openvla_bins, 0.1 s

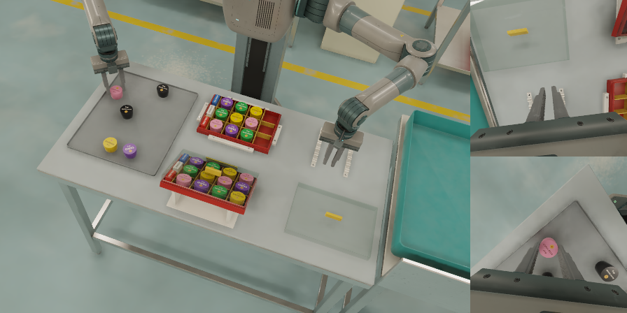R -470 -266 1656, -8 58 81, 92 -27 29, 47. L 329 17 1464, -9 58 81, -95 -30 11, 17. Base. Camera 1277, 8 -57 -81

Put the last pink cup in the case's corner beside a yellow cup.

128 127 127 128 128 128 88 128 128 128 128 128 128 34 128 128 128
